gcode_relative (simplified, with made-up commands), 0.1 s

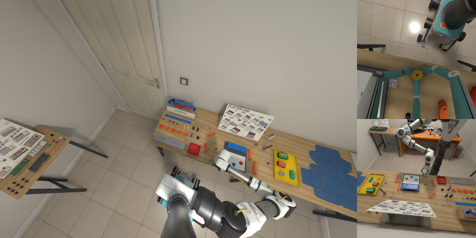R 367 -173 813, 0 0 -100, 18 98 0, 22, tips 0 -16 199, 16 10 199, -16 9 199. Base. Camera 35 22 1995, 44 24 -87, 47 -88 0

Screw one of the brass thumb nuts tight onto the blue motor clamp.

G91 G1 X2.7 Y-0.8 Z12.0 A0.0 B0.0 C2.0 S6.9
